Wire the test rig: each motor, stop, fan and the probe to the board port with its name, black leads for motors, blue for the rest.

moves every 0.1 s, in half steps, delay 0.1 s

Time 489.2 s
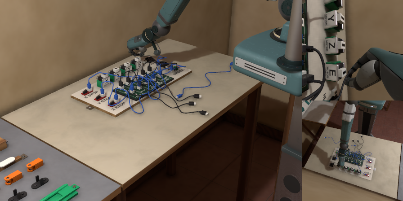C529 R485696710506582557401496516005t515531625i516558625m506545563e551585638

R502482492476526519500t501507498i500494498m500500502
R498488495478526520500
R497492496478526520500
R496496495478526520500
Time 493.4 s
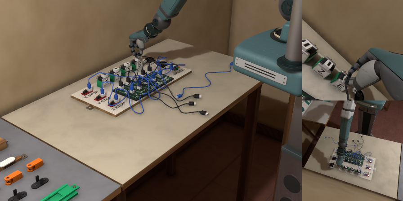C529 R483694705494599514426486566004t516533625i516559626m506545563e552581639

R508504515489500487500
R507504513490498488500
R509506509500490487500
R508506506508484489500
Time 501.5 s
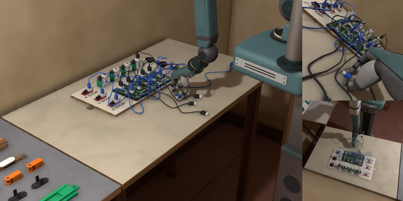C529 R528713647499600500427499568009t515530625i515564626m506544574e550572633

Rt500508499i501493499
Ri501494500
Rt500508499i501494500
R501504503502500501500t500506498i500497499
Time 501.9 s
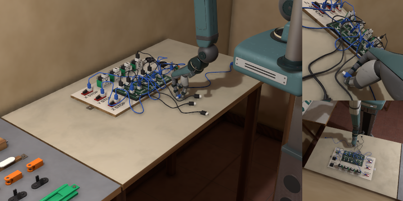C529 R528713647499600499427500568002t515533625i516558626m506544574e550572633

Rt501510497i501493497m500500497
Rt501514495i502489495
Rm500500497
Rt501514496i502488496m500500497
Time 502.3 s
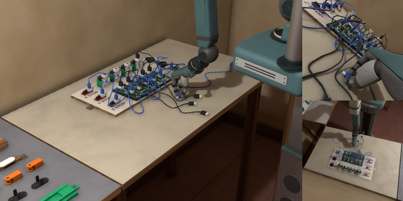C529 R528713647499600500427499568001t515534625i516557625m507544572e550572633

Rm500500497
Rm500500497
R499498502
R499490502m500500497
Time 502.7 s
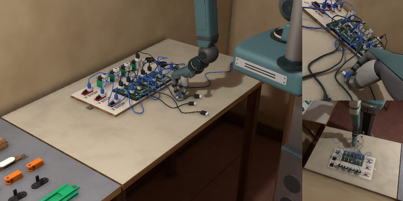C529 R528713647499600500427499568001t515535625i516557626m507544569e550572633

R500478500
R501468498
R501476498m500500497
R500490500
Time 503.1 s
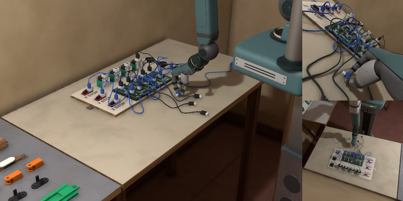C529 R528709647499600500427499568000t515535625i516557626m507544566e551569632

hold
Rm500501498
R499496502
R493474505499504502500
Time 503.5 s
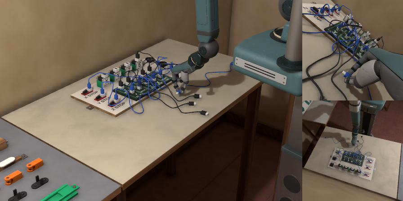C529 R528708647499600500427499568001t515535625i516557626m507544564e551567632

R483446511497506505500
R474418515495510509500
R466402521494514511500
R455404530492518514500
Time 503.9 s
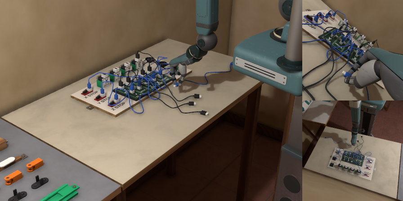C529 R525698649495600498430498571001t515535625i516557626m507545563e554558629

R444420538491522518500
R434448544488526523500
R427472547489528526500
R425490546487526525500
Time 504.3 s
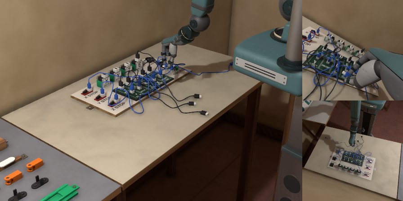C529 R513682656482598494442495581001t515535625i516557626m507545563e560547623

R427496547487526525500
R428498546486526526500
R430502547488526527500
R431518545486524526500
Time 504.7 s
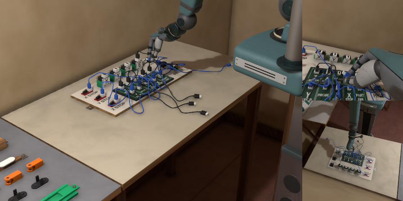C529 R498680666464593489459494591001t515535625i516557626m507545563e556552625

R434542544487522525500
R451574533490516519500
R474598520493510512500
R491590509
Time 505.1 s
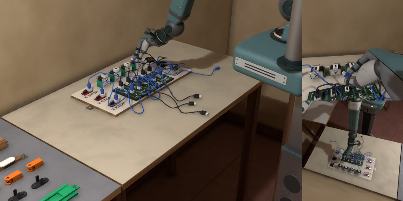C529 R484687674448584488474498597001t515535625i516557626m507545563e550566629

R497568505501502503500
R496544503
R496532500
R494524499500500500500
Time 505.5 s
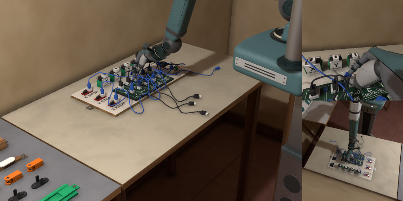C529 R482702675445583488476498597001t515535625i516557626m507545563e546580632

R496522498
R498518499500500500500
R500520500
R501520498
